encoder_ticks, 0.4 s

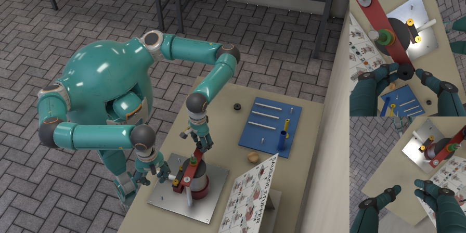R joints 125 48 -91 65 118 -97 -31, 546 -132 352, -1 0 -100, 26 96 0, 27, tips 0 -22 145, 12 22 147, -12 21 147. L joints 96 54 -64 101 -83 98 -111, 459 124 225, 0 0 -100, -100 1 0, 34, tips 0 25 146, 12 -26 147, -12 -26 147. Torso joints 468. Base. Camera 1176 -390 1463, -55 32 -77, 60 79 -10
3468,2589,1015,2793,3386,939,1696,27,0,-22,145,12,22,147,-12,21,147,3144,2664,1321,3202,1104,3161,780,34,0,25,146,12,-26,147,-12,-26,147,468,0,0,2048

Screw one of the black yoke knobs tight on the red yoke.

3470,2590,1015,2795,3386,939,1697,27,0,-23,145,12,21,147,-12,22,147,3162,2667,1298,3201,1115,3145,1404,33,0,24,145,12,-25,146,-12,-25,147,468,0,0,2048
